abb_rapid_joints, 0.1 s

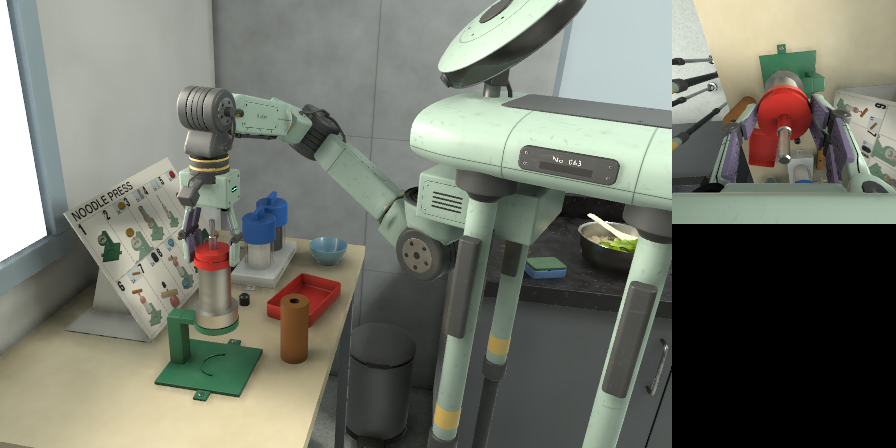R joints 10 117 -68 104 -58 103 -6, 492 324 242, 0 0 -100, 94 33 0, 64. Torso joints 617. Base. Camera -143 907 644, 51 -77 -37, -82 -56 4
MoveAbsJ [9.8,116.7,-67.5,103.9,-57.9,102.8,-5.9], vmax, fine, tool0;
g_MoveTo 64.0;
Set_torso [617.1];
Set_base [0.0,0.0,0.0];

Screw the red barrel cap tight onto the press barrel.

MoveAbsJ [10.1,117.5,-68.1,103.9,-57.4,102.0,24.9], vmax, fine, tool0;
g_MoveTo 55.1;
